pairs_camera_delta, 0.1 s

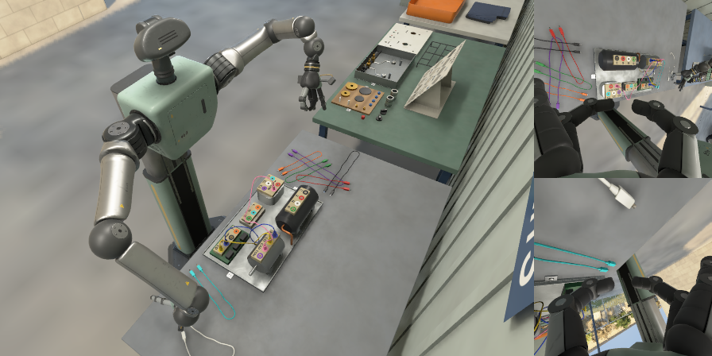R -296 399 1215, -27 3 96, -96 -9 -27, 22, tips 0 -21 129, 23 102 129, 0 19 131, -23 102 129. L 160 -262 1330, -6 96 26, -54 18 -82, 22, tips 0 21 129, 23 -103 129, 0 -19 130, -23 -100 132. Base. Camera 1247, -4 -66 -75

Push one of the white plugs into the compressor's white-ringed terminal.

R: position x=-7 y=+17 z=-2 rotation rx=-1.3 ry=-4.0 rz=-15.1 grip=-1 thumb thumb_x=+0 thumb_y=+0 thumb_z=-1 index index_x=+0 index_y=+0 index_z=+0 middle middle_x=+0 middle_y=+0 middle_z=+0 ring ring_x=+0 ring_y=+0 ring_z=+0 | L: position x=+0 y=+0 z=+0 grip=+1 thumb thumb_x=+0 thumb_y=+0 thumb_z=+0 index index_x=+0 index_y=+1 index_z=+0 middle middle_x=+0 middle_y=+0 middle_z=+0 ring ring_x=+0 ring_y=-4 ring_z=-4 | base forward=+0 left=+0 turn_left=+0.0
